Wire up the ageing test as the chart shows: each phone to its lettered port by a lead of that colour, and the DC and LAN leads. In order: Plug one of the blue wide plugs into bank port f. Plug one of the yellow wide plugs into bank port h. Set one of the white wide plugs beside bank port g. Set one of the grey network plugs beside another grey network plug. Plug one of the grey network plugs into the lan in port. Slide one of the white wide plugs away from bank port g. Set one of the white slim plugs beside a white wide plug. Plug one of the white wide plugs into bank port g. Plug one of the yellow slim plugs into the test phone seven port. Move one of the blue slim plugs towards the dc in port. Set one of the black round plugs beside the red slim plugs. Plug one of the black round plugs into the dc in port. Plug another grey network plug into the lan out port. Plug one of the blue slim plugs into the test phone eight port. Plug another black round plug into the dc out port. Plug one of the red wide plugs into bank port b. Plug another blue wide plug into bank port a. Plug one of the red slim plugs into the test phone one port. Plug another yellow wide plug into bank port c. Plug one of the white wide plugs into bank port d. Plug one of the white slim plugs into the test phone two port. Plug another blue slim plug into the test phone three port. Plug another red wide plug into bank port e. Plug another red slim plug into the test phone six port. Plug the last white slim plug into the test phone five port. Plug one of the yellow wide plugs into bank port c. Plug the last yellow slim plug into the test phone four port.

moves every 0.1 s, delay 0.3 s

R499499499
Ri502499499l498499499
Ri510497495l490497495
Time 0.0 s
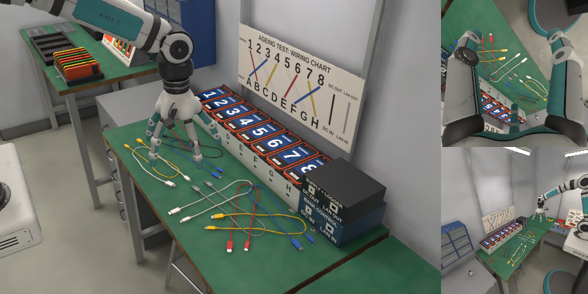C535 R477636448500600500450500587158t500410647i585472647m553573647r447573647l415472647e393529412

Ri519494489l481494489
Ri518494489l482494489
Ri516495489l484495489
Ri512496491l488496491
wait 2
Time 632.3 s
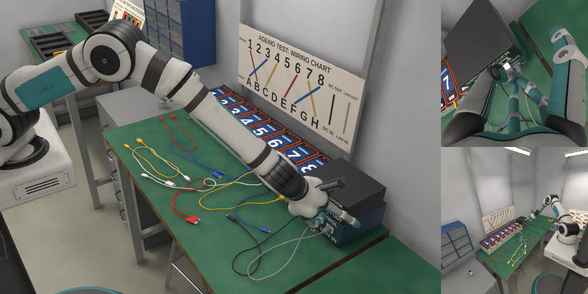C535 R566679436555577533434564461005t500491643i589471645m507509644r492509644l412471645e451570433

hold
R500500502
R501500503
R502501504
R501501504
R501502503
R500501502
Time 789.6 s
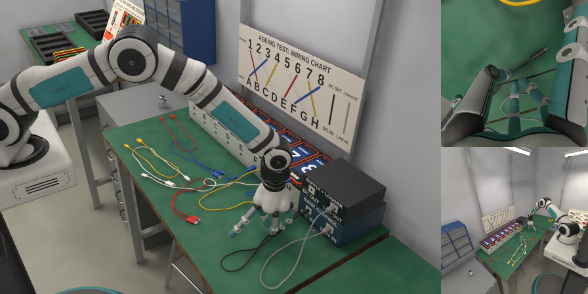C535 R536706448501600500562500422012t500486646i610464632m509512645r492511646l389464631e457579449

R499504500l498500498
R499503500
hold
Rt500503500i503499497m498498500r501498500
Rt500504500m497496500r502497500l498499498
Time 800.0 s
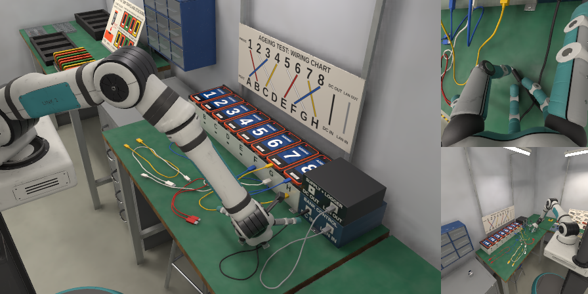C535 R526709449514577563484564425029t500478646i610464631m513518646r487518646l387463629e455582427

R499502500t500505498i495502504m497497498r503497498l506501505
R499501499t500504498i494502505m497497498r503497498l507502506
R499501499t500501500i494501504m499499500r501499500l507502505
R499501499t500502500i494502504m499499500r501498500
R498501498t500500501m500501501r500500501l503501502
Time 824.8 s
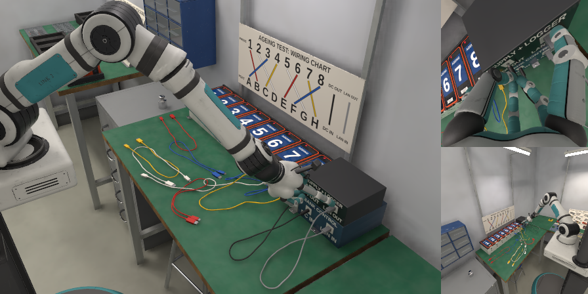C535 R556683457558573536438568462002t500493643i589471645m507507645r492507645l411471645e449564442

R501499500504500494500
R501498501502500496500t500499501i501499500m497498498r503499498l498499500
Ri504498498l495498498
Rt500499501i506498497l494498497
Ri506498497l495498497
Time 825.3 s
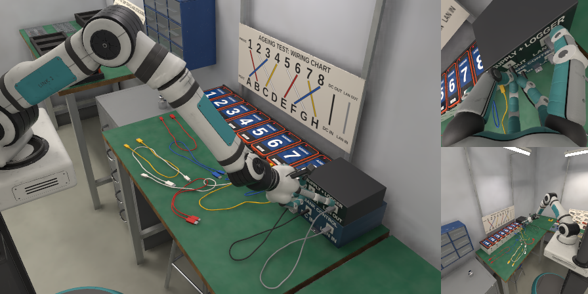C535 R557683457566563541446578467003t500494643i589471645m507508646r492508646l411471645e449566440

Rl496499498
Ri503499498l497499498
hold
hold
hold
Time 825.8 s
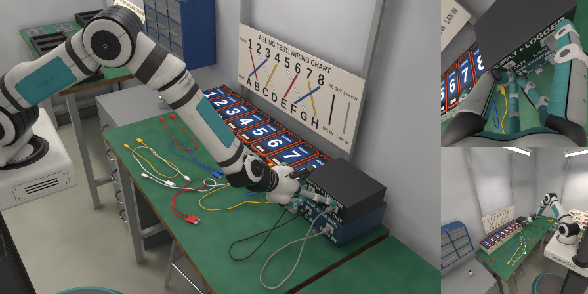C535 R557683457567562541447578467005t500492644i597469641m507509646r492509646l403468641e450566440

Ri501500500
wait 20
R501497501501500498500
R501497501502500497500
R501496502503500496500r503497498
R501496502503500495500
R502496502503500495500
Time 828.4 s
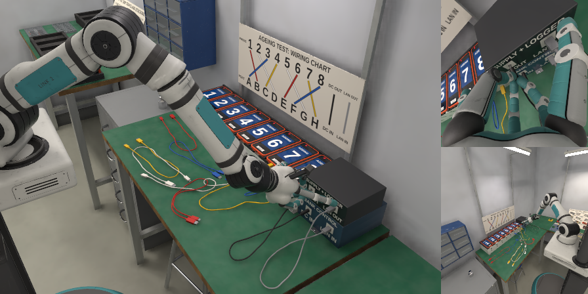C535 R557683457568561541448579468006t500492644i598468640m507510646r492510646l403468640e450566440

R502496502502500496500
R503497502501500497500
R503497502
hold
hold
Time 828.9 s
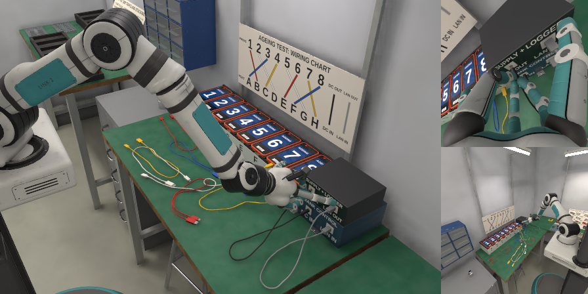C535 R556682457571556543453583471007t500492644i598468640m507511647r492511646l403468640e450567439

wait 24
R502497502
hold
R501497502500500500500
R501496502500499501500
R501496501500499501500
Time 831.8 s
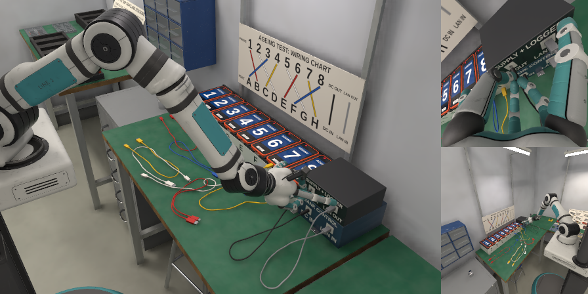C535 R557682457571555543453583471007t500492644i598468640m507511647r492511646l403468640e450567439

R501496501
R501496501500500500500
hold
hold
R501498502500500499500
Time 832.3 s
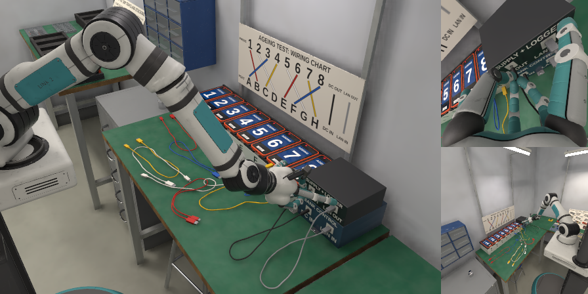C535 R556682457570557544452582470006t500492644i598468640m507511646r492510646l403468640e450566439

hold
hold
hold
hold
hold
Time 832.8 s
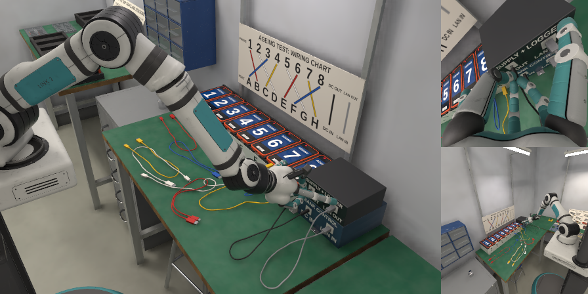C535 R556681457569558543451582469006t500492644i598468640m507510646r492510646l403468640e449566439

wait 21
R501498501503500495500
R502498502506500490500
R504499502508500487500
R505499503509500486500
R506499505509500486500
R507500505507500487500
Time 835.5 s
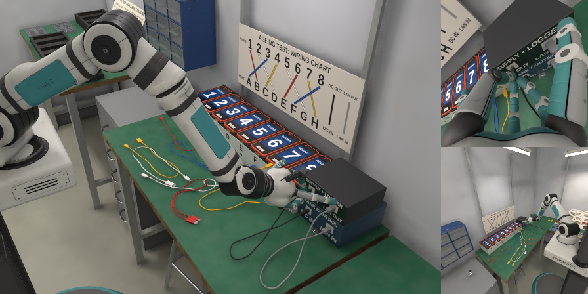C535 R556681457574549546458587474006t500492644i598468640m507511646r492510646l402468640e450568438

R506499504504500491500t500501499i499500500r504497498
Ri497501502m496496498r504497498l502501502
Rt500502499i495501503r505497498l505502503
Ri494502503l506502503
hold
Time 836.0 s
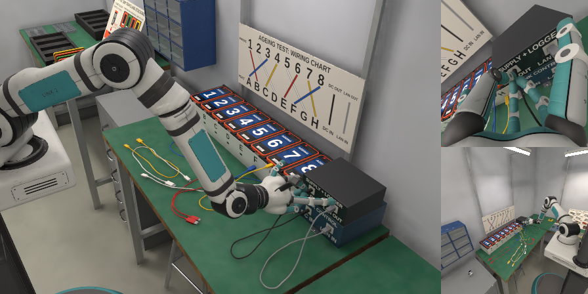C535 R557682457581530550474595484004t500493643i597469641m507508645r492508645l402468640e454575436

Ri496501502l504501502
hold
hold
hold
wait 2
Ri499500500
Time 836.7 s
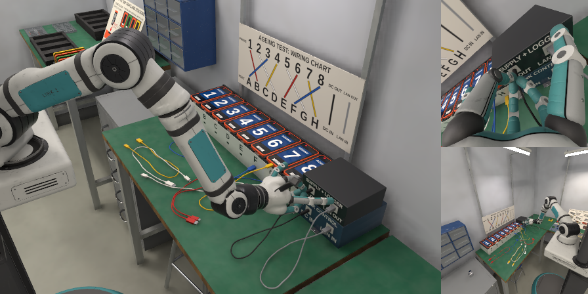C535 R557682457581530550474595484002t500494643i589471645m507507645r492508645l410471645e454576435

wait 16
R505497504500500499500
R503496503500500500500t500498501m498499500r504499500
R501496502499499502500t500499500i501500500m497497499r504498499
R499496501498499503500t500499501m497498499r503499499
R499497500498500503500t500501500m497497498r503498498
R498498500498500503500t500493503i517495489m503505502r498505502l482494489
R497497500498500503500m503506502
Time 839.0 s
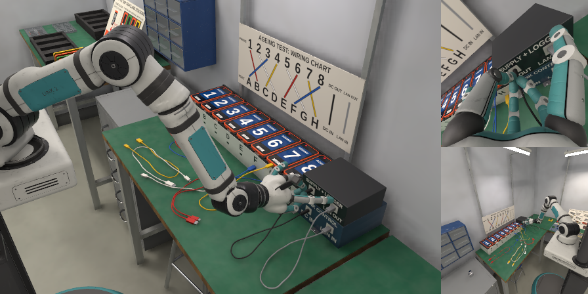C535 R557681457580533550472594482002t500493643i589471645m506508645r493507645l410471645e454574436

R497497499498500503500i515495490m502505501
R498498499498500503500t500495501i509497493m502504501r498504501l491497492
R498497499498500503500t500498500i507498495m501501500r499502500l493498494
R496494499497500505500t500496500i505498496m502503500r497504500
R494491498495500508500t500499500m501501500r499501500
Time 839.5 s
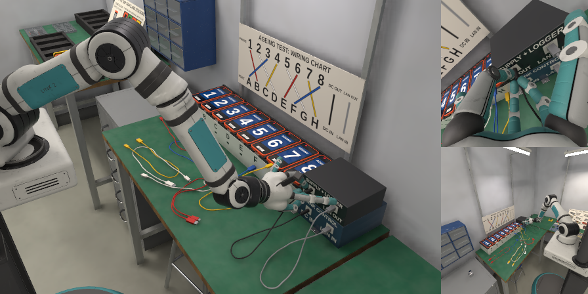C535 R556681457578540548466592479012t500486646i606465634m508511646r492511646l393465635e452571436

R492486496492500512500t500496500m503504500r497503500
R490482494491500514500t500498500m501502500r499501500
R491482495493500511500t500496500m502504500r498504500
R493487497496500507500t500497500r498503500
R496493498498500503500
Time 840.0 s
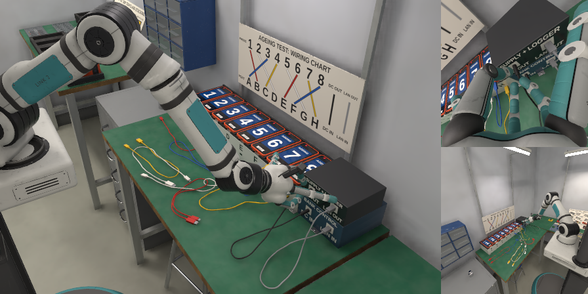C535 R554677456571555544453583470021t500481647i613463629m511515646r489515646l387463629e448564438

Rm501501500
hold
hold
B503498500
B512494500
B521490500
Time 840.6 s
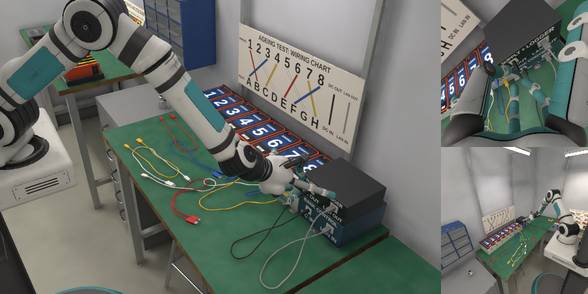C535 R551673454566564540446577466028t500478646i613463629m513518646r487518646l387463629e443557439

B523489500
B517492501
R498498500
hold
hold
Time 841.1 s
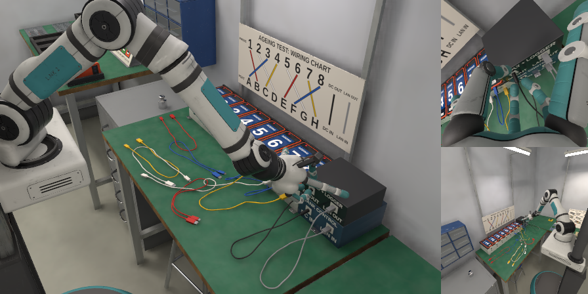C535 R561673455565564540446577466028t500478646i613463629m513518646r487518646l387463629e451557440

hold
hold
hold
hold
hold
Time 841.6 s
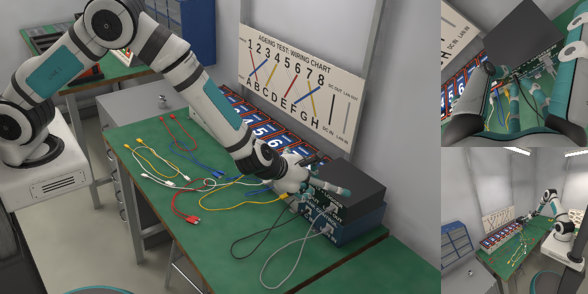C535 R561673455566564541446577466028t500478646i613463629m513518646r487518646l387463629e452557440

R494497506498497500500
R489495515496493500500
R481491527492488499500
R475489536489484499500
R472488542488482499500
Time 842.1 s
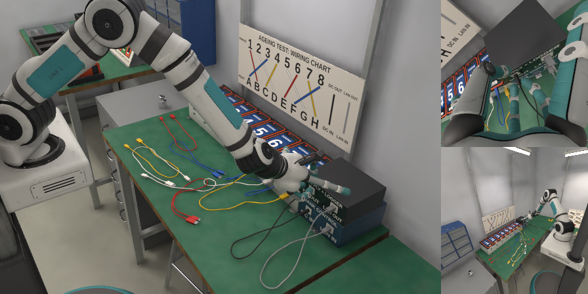C535 R560672457564565541447576463028t500478646i613463629m513518646r487518646l387463629e452556440

R470489543488481499500
R470490543488480499500
R470492543488480499500
R470493543489480498500
R471494543490479498500
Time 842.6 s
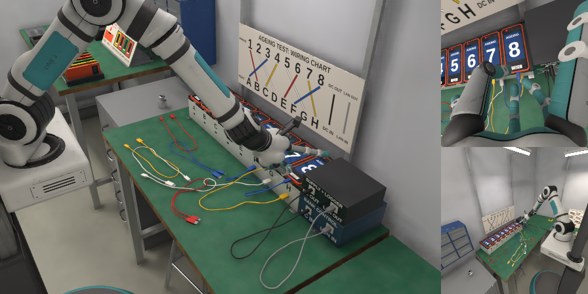C535 R546667478552572545465567434028t500478646i613463629m513518646r487518646l387463629e445548449

R471496543490478498500
R471496544490478498500t500499500
R470498544490478498500
R470499543490478498500
R470501543491478498500
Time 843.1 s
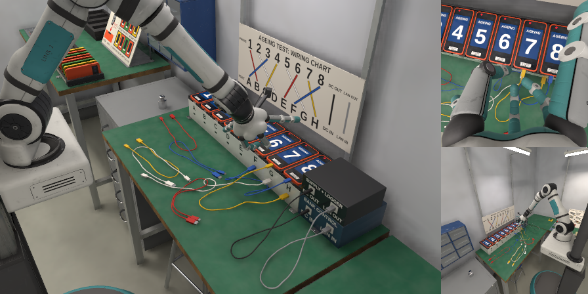C535 R530665502537580547498551414028t500478646i613463629m513518646r487518646l387463629e437542458

R471501543491477498500
R471503543491476498500
R471504544492477497500m501501500r499501500
R471505544492477497500
R470506544492476497500
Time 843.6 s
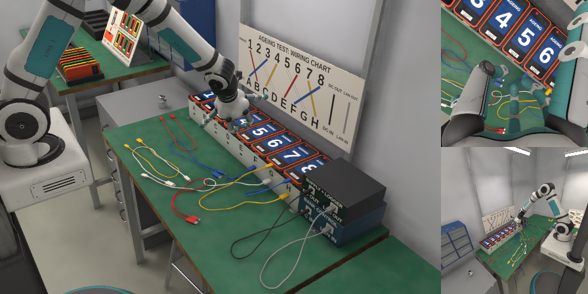C535 R514665526522588543537534413029t500477646i613463629m513518646r487518646l387463629e432541468

R471508543492476497500
R471509543492476498500
R471510544493476498500
R470511544493476497500t500499500
R470513543493476497500
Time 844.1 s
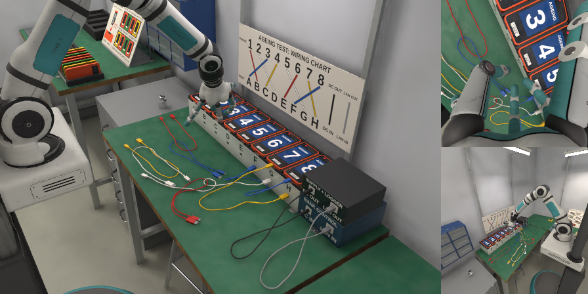C535 R498670550509593535573518434030t500477646i613463629m514519646r486519646l387463629e430544481

R471513543493476497500
R471515542494477497500
R471516541495478497500
R471517541495478497500
R472517541494478497500m501501500r500501500
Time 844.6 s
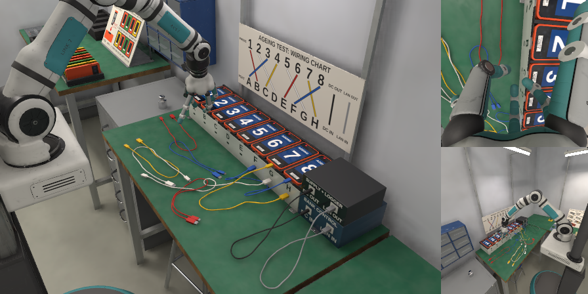C535 R482677574501597523596506472031t500476646i613463629m514519646r486519646l387463629e428553497

R472519541494478498500
R472520541495478498500
R471521540495479498500
R471521540495480497500
R473521539496480498500
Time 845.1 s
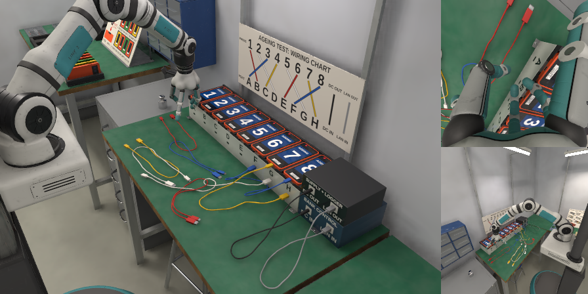C535 R466688597498599511599501513032t500476646i613463629m514520646r486520646l387463629e425567514

R475520535496481498500
R481516526497486499500
R487510516498491499500
R495503507
R498500501
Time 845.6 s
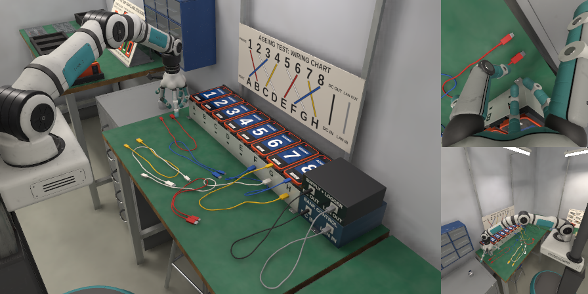C535 R452699618500600501588500548032t500476646i613463629m515520647r486520646l387463629e419591529

hold
hold
hold
hold
R500498498500499500500
hold
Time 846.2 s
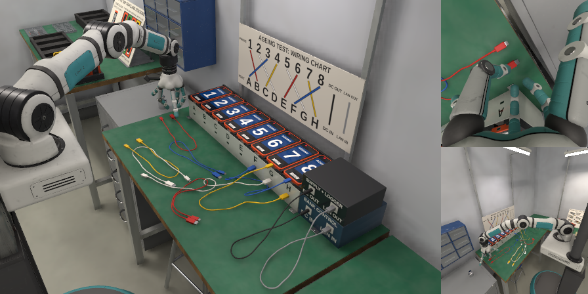C535 R450701621500600500585500552032t500476646i613463629m515520647r486520646l387463629e417600532

R500498498500500500500
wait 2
R499503496
R499508494
R499514494500501500500
R498517494
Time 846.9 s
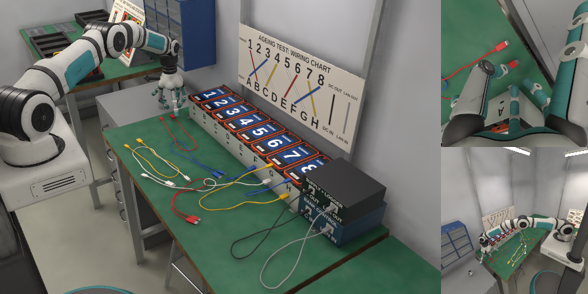C535 R450701621500600500585500553032t500476646i613463629m515520647r486520646l387463629e417600532

R498517495
R499513497
R499509498
R499505498
hold
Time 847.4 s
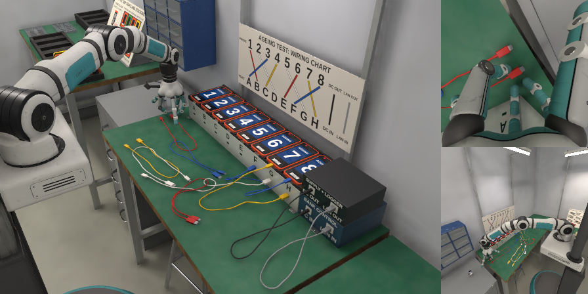C535 R450710618500600499586500552032t500476646i613463629m515520647r486520646l387463629e417602532

R500500498
Rt500503500m498498500r502497500
Rt500505500m497497500r502496500
Rm497496500r502496500
Rt500505500m497496500r503496500
Rt500505500m497496500r503496500
